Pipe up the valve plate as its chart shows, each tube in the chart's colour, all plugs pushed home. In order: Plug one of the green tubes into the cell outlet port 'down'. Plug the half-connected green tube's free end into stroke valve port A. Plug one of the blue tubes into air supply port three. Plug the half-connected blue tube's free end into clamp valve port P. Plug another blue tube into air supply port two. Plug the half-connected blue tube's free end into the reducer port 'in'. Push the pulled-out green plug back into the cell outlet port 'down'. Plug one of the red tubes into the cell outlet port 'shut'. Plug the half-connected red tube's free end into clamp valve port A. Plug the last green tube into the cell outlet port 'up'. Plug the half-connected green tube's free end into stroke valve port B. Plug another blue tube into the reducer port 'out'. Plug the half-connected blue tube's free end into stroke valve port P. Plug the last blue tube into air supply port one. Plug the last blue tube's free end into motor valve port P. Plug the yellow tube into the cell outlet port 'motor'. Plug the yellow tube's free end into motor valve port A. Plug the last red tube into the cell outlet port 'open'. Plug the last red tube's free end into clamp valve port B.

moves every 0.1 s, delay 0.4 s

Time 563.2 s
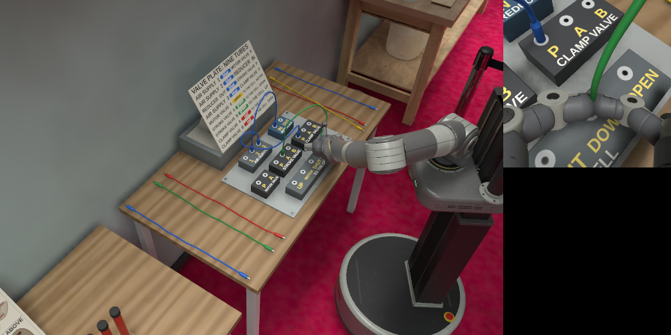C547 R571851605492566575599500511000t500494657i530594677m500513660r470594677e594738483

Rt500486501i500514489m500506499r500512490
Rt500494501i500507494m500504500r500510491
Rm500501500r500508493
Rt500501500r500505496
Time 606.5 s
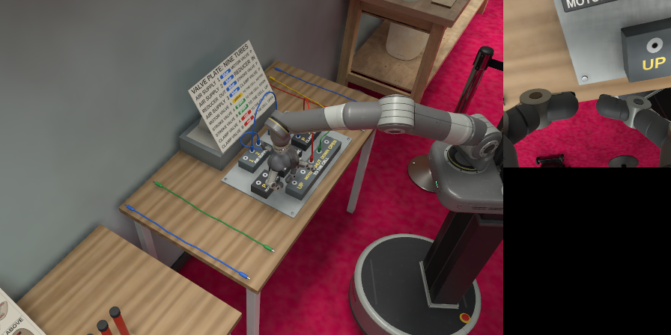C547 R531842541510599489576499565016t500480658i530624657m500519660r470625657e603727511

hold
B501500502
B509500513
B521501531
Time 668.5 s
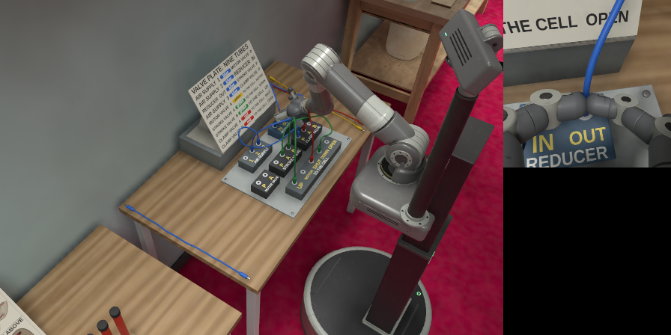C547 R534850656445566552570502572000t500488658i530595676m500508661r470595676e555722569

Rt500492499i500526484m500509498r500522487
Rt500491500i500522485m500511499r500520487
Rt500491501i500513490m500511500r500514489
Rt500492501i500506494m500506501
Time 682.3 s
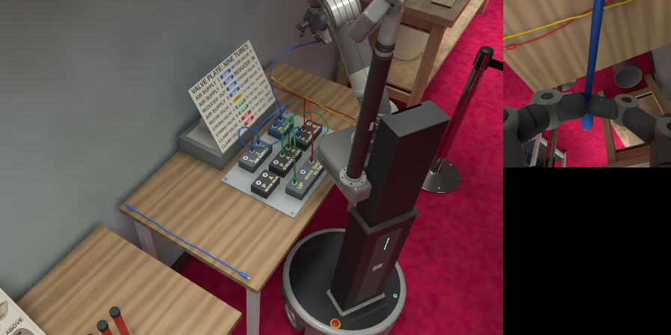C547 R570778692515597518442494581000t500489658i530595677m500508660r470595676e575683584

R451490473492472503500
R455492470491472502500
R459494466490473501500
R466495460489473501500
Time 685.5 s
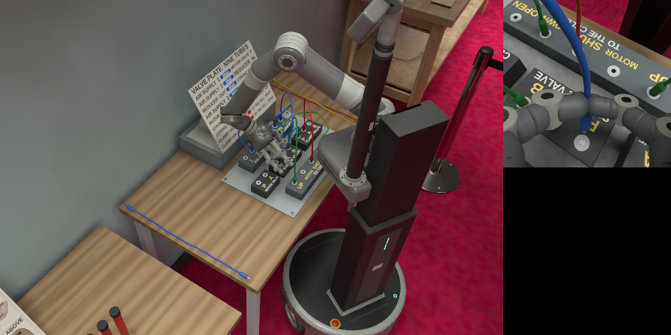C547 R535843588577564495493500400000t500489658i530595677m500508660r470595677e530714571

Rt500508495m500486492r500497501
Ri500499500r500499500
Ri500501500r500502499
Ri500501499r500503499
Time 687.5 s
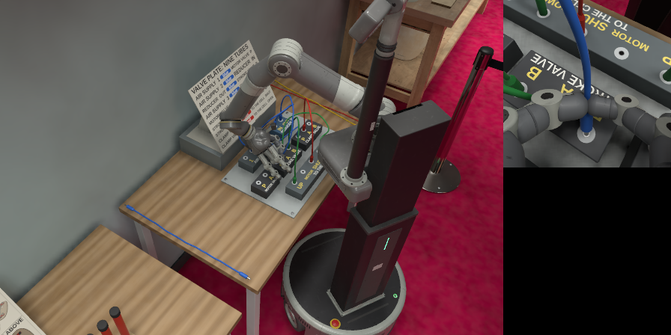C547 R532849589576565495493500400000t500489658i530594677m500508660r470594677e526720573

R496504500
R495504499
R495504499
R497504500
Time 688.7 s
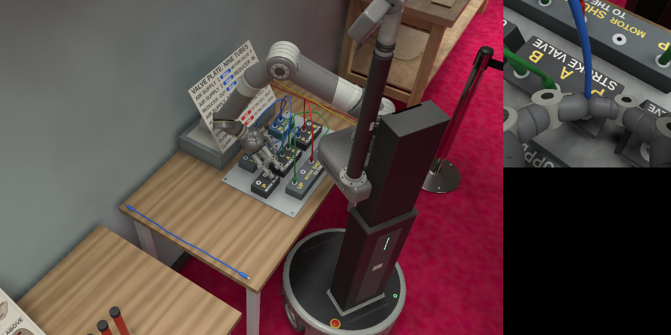C547 R526850589576565495493500400000t500489658i530594677m500508660r470594677e525723573

R500510499
R500511499
hold
Rt500517489
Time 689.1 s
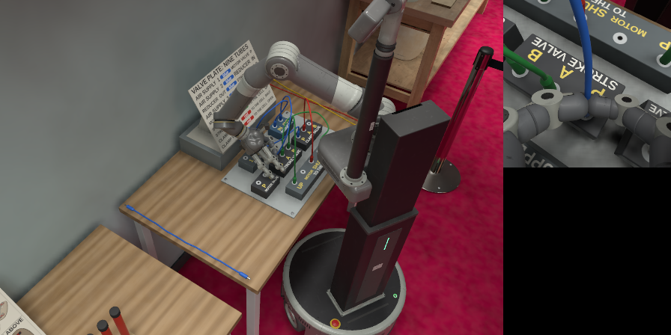C547 R527851590575565494493499400000t500489657i530594677m500508660r470594676e525723574

hold
hold
R500505499
R500501499i500501500m500473481r500501500e499500492
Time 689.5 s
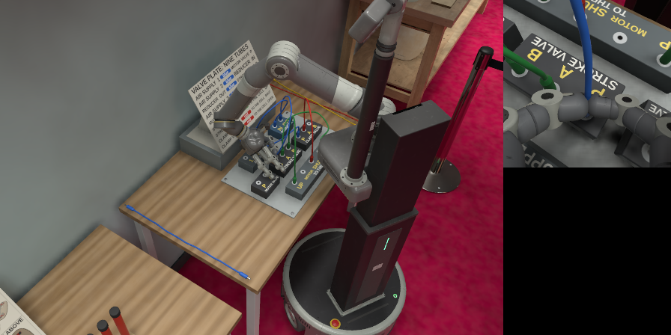C547 R527851590575566494493498400000t500489657i530594677m500508659r470594676e525723574

R500500500t500511492i500509496m500481487r500506497e498501493
Rt500499498i500520489m500497496r500520489e499501497
Rt500491501i500522487m500509500r500521488
Rt500490501i500518488m500511500r500520487
R500500500t500490501i500514489m500510500r500513490
Rm500506500r500509492
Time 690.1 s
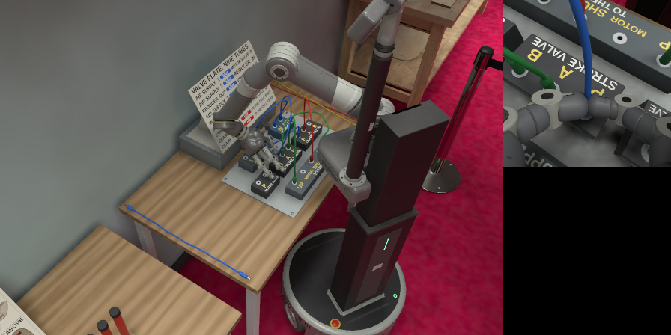C547 R527850589576565494493499400000t500489658i530598675m500508660r470597675e525723572

Rt500498499m500501500r500506495
hold
Rt500501500
hold
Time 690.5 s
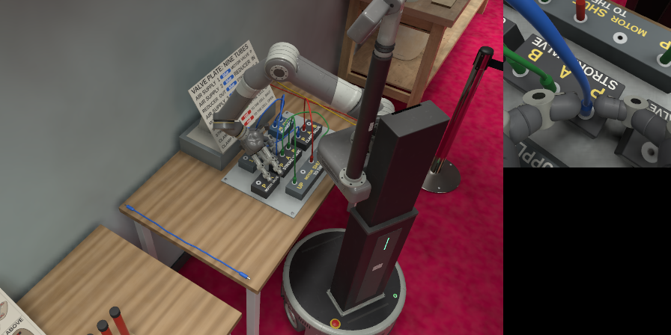C547 R526850589576565495494500400016t500479658i530621660m500519660r470620661e525723572

hold
R503499503500492499500t500496500m500505500
R505498506500483499500
R506498506501480499500t500496500
R507499507501481500500
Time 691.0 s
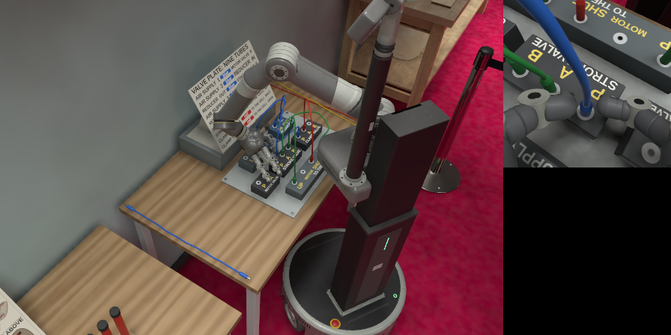C547 R526850589576565495493500400017t500479658i530624657m500519660r470625657e525723572

R507504510500485500500
R508508512500488500500
R508510512500490500500
R507509510500491500500
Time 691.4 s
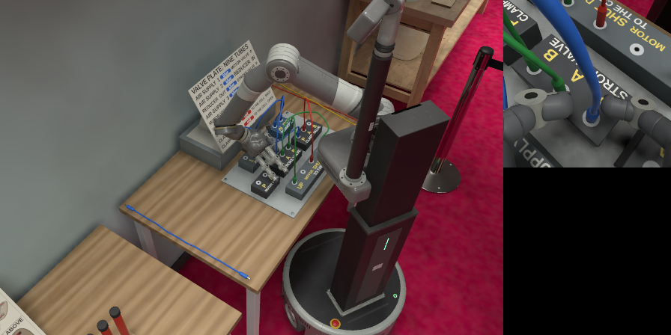C547 R529850592575564513517500401025t500475658i530624657m500523660r470625657e525720566

R506507508501493500500
R504504505501496500500
R502502503500498500500
Rr500499501
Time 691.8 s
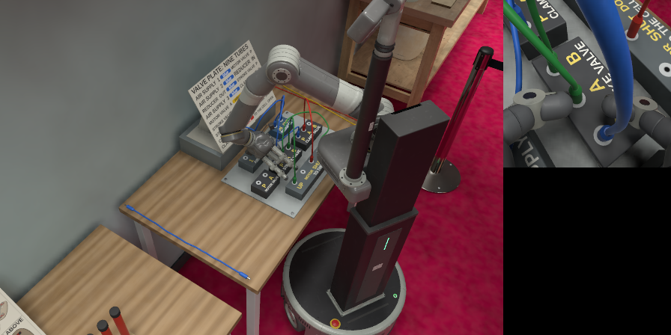C547 R532853598572564526534500406026t500475658i530624657m500524660r470625657e525721564

hold
hold
Rt500505500m500496500
hold
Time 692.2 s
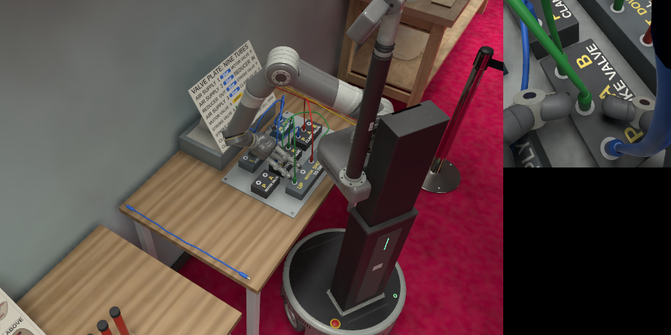C547 R533855600571564530539500408026t500475658i530624657m500524660r470626656e524721564

Rm500495500
Rt500503500m500495500
Rt500503500m500495500
Rm500495500
Rt500503500m500495500
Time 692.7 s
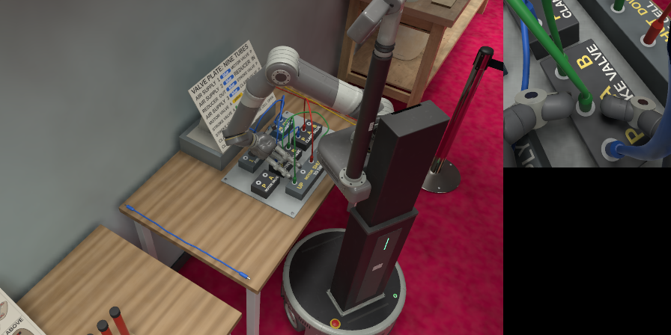C547 R533855600571564529539500408020t500478658i530624657m500521660r470626656e525721564

Rt500504500m500495500
Rt500501500m500495500
Rt500502498m500496498
Rt500508494i500494505m500486491r500496504
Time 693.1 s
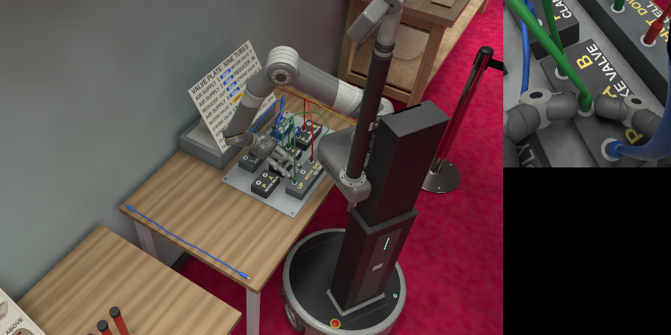C547 R533855600571564529539500408012t500480658i530624657m500515660r470626656e525721564

Rt500515490i500493506m500477483r500492507
Rt500516490i500493506m500475482r500490508
Rt500517491i500492506m500474482
Ri500492506m500473482r500492506
Rt500517490i500492506r500492506
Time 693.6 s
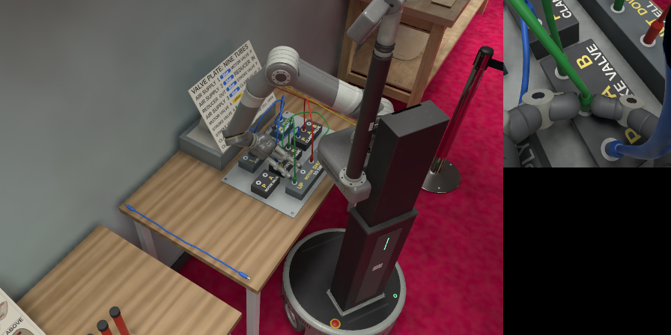C547 R533855600571564529539499408006t500482657i530622659m500512659r470625657e525721564

Ri500492505m500473481r500492505
Ri500492505r500492505
Rr500492505
Ri500493504r500492505
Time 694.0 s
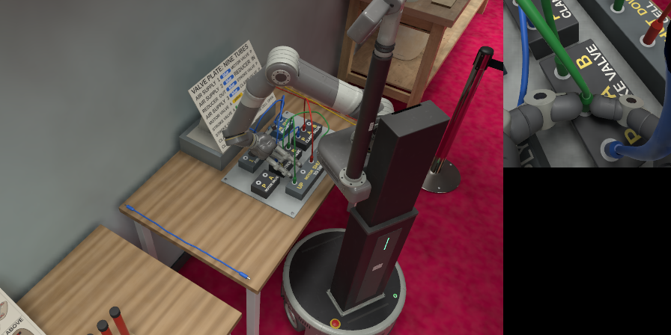C547 R533855600571564530539500408005t500484657i530613667m500512660r470615665e524721564

R501502501r500492504
R501504501
R501506501i500497501r500496502
R500507501r500494503
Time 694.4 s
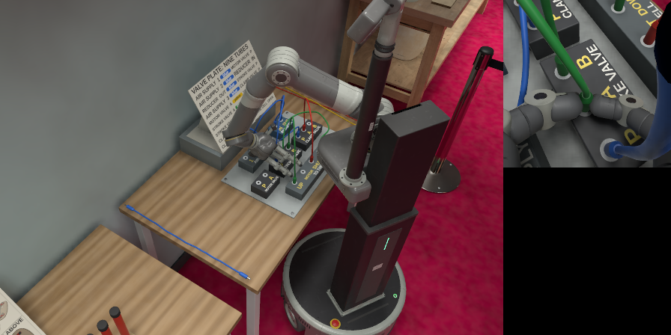C547 R533855600570564530540500408005t500484657i530604672m500512660r470605671e524721564

R500508501i500497501
R501509501i500496501r500494503
R501509501
hold
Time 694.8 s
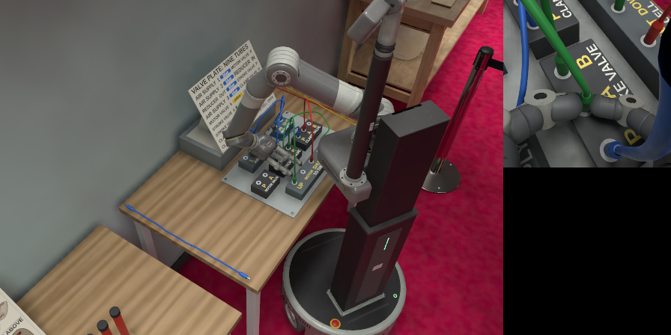C547 R533855600570564530540500408005t500484657i530599675m500512659r470601673e524722564

hold
R501505501
R501502501t500513493m500479487r500496502
Rt500504497m500492496r500499501
R501502501t500499500m500501500r500501500
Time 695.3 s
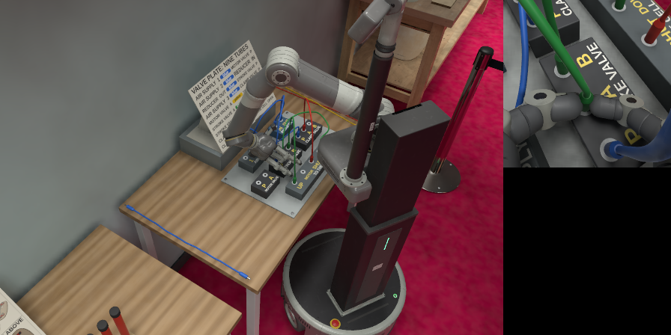C547 R533856600570565530540499408006t500483657i530594676m500512659r470601673e524722565

Rt500498500m500502500r500499500
Rt500496500m500504500r500499501
Rt500495500m500504500r500498501
Rt500490500i500514493m500511500r500507496
Rt500493501i500517491m500509501r500509494
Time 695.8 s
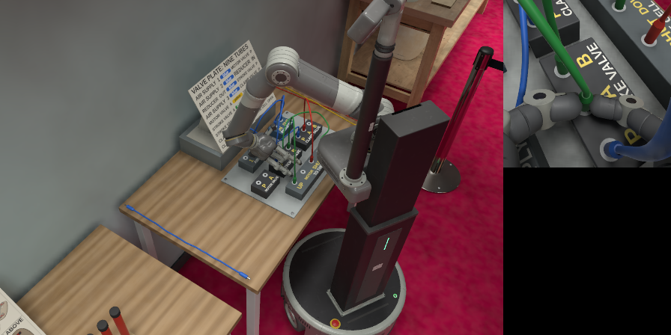C547 R533856600570564530540499408008t500482657i530594676m500513659r470603673e524722564

Rt500496501i500521488m500506501r500518487
Ri500515490r500519485
Ri500512491r500512490
Ri500509493r500507494
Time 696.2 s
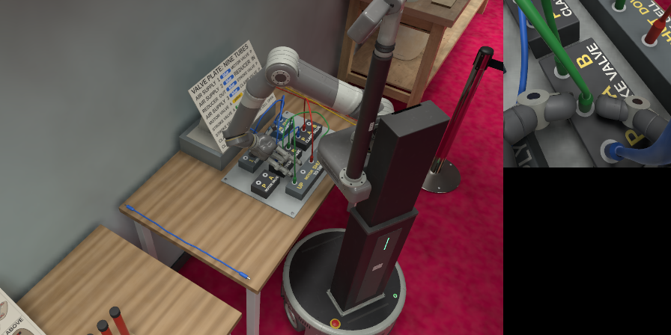C547 R534856600570564530540499408024t500475657i530604671m500522660r470608670e524722564

Rr500506495
Ri500504497r500506495
Rr500507494
R501499498r500508494
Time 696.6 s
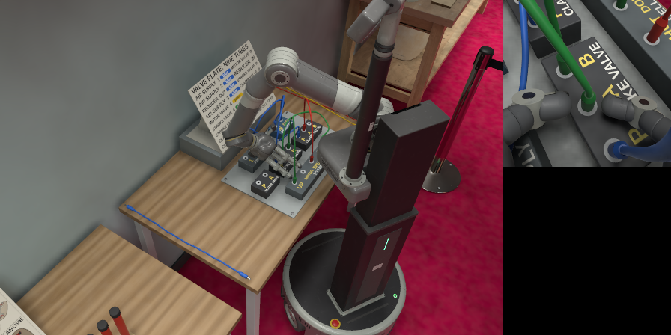C547 R533856600570564530539500408026t500474658i530621660m500524660r470619661e524722564

R500496496500501500500r500508493
R499493493499503500500r500509493
R496491491499505500500r500509492
R494491491500507500500r500501499
R493491489500509499500r500497503
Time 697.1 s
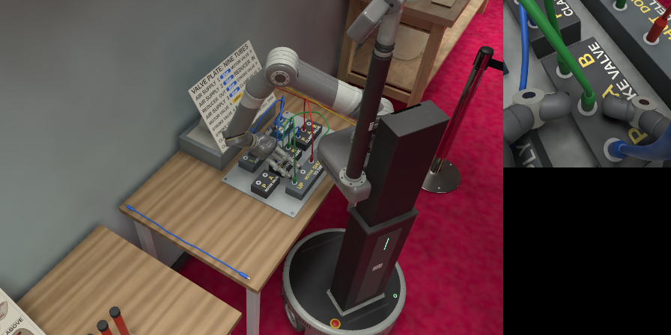C547 R533855600571564530538501407026t500474658i530625657m500524660r470623658e524722564

R492491487500510499500r500496504e500500501
R490494488500514500500r500497503e498503504
R487496489500518501500r500498502
R481492494499519501500
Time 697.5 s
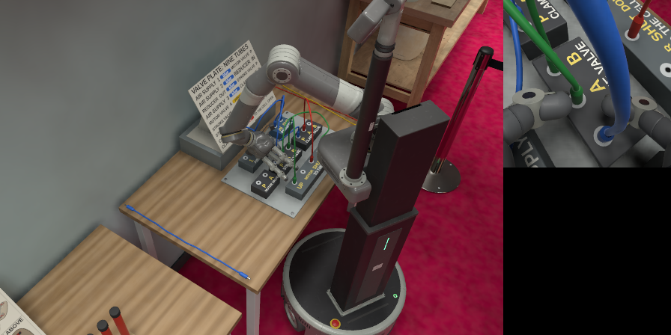C547 R530851595573564522528500404026t500474658i530625657m500524660r470628654e525720565

R476486496499518501500t500504500m500496500
R481484485500511501500t500503499i500499500m500496498r500499501
R489486470500502501500t500508496i500497503m500487494r500496503
R492485459500497502500t500500499i500500499m500498499r500499500
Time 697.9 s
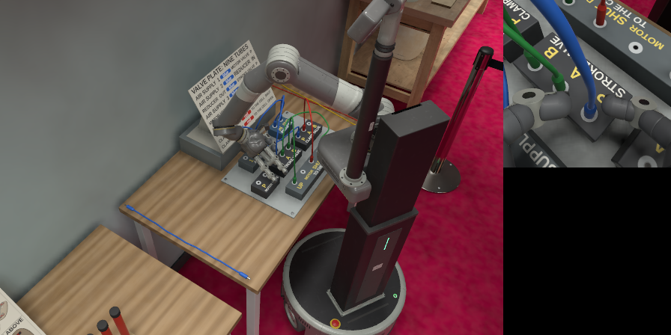C547 R524848590576565503504500400026t500474658i530625657m500524660r470625656e525722569

R492484458500496502500t500506497i500497503m500490496r500498501
R493485463500497501500t500500502i500502498m500504503r500503498e505490479
R495488471500498500500t500502499i500499501m500495499r500500501e504493482
R496493480t500499502i500502498m500505504r500502499
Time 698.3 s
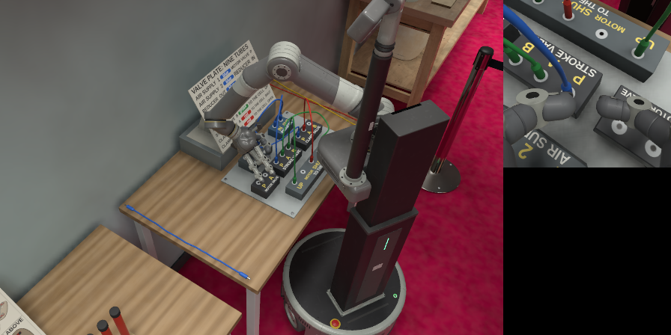C547 R517841578574567498497500400013t500479656i530623659m500515657r470622659e526718566

R498496488499499500500i500504496
R499498495i500505496
Ri500505496
Ri500503497m500501500
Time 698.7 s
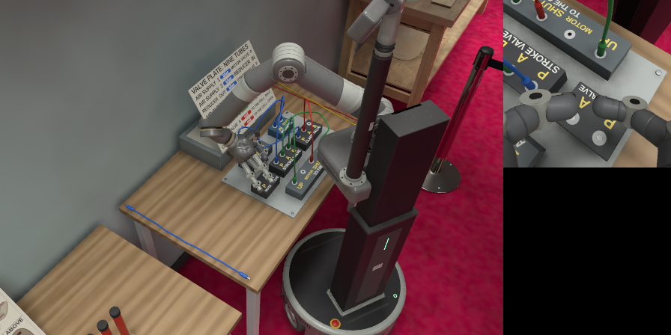C547 R515836565574568501500501400010t500480656i530620661m500514658r470624658e528715558

Ri500501499
R500500501500502501500
R497499502500507502500i500502498
R494497503500513503500
